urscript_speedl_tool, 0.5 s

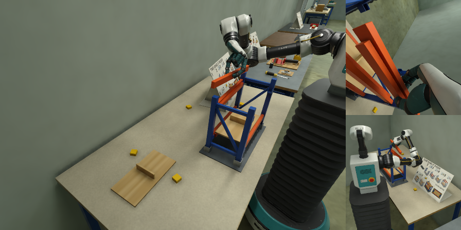R 259 322 812, -42 80 -43, 74 2 -67, 20, tips 15 29 124, 24 64 125, 6 65 125, -10 43 56, -22 42 51. Base. Camera 679, 0 56 83, 100 0 0

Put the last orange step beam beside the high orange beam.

speedl(in_tool([0.055, 0.233, -0.041, -0.12, 0.07, -0.13]), a=5)
rq_move(240)
set_thumb([0.000, 0.000, 0.000])
set_index([0.000, 0.000, 0.000])
set_middle([0.000, 0.000, 0.000])
set_ring([0.000, 0.000, 0.000])
set_little([0.000, 0.000, 0.000])
set_base([0.000, 0.000, 0.000])
